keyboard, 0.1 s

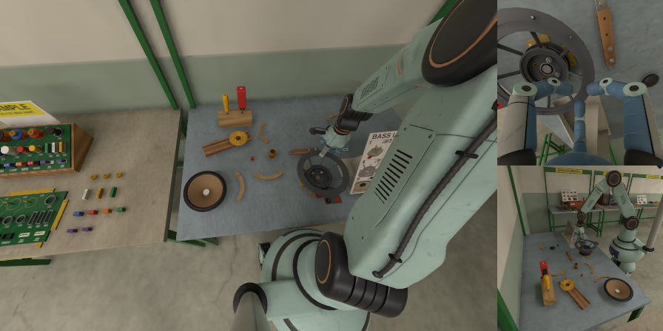R 337 597 405, 6 100 6, 69 -8 72, 23, tips 0 -20 133, 17 10 133, -17 10 133. Base. Camera 751, 0 87 48, 100 0 0

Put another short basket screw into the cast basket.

> a2 f5 w20 k1 e2 j1
